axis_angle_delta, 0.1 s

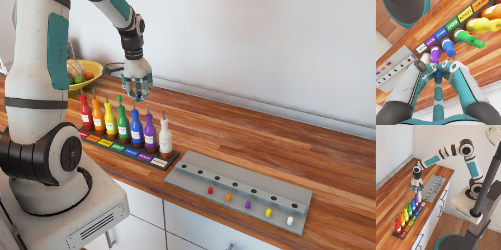R 474 291 254, 0 -1 -100, 95 33 0, 9, tips 0 -13 146, 12 -4 146, 8 10 146, -7 10 146, -11 -4 145. Base. Camera -40 -514 774, 56 60 -57, 73 -69 -1

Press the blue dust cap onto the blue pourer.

position: -0.1 3.3 -0.3; rotation: 0.99 0.13 0.02 0.4; gripper: 0.0; thumb: 0.0 1.7 -1.1; index: -2.2 0.5 -1.5; middle: -1.3 -2.2 -1.7; ring: 1.4 -2.0 -1.6; little: 1.9 1.0 -1.5
base: 0.0 0.0 0.0
